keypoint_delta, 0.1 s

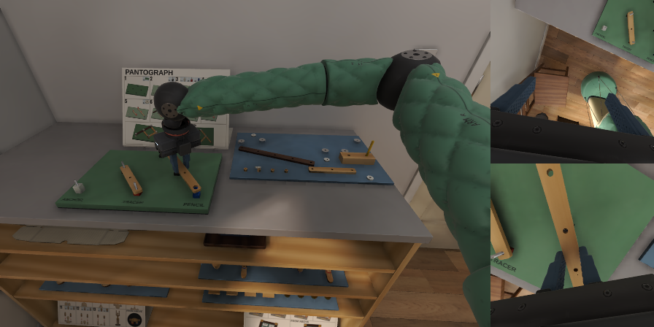R -188 390 553, -11 98 14, 79 0 61, 23. L -589 -20 336, 0 100 0, 99 0 11, 110. Base. Head -6 34. Camera 465, 0 57 82, 100 0 0

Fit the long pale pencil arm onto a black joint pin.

R495504506527503503491503475 L500500500 B500500500
